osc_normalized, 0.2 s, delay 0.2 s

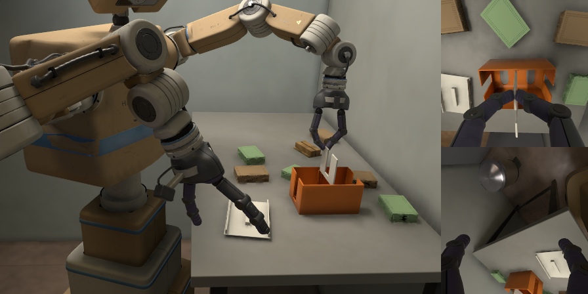R 376 -312 176, 41 17 -90, -87 38 -33, 126, tips 0 -72 146, 0 72 147. L 524 151 158, 0 -14 -99, 93 35 -5, 0, tips 0 8 145, 0 -6 146. Base. Camera 502 -837 533, -24 89 -38, 96 27 3

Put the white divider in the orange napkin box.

[0.000, 0.000, 0.000, 0.000, 0.000, 0.000, -1.00, 0.000, 0.000, 0.000, 0.000, 0.000, 0.000, 0.002, -0.005, -0.024, 0.000, 0.000, 0.000, 1.00, 0.000, 0.000, 0.000, 0.000, 0.000, 0.000, 0.000, 0.000, 0.000]
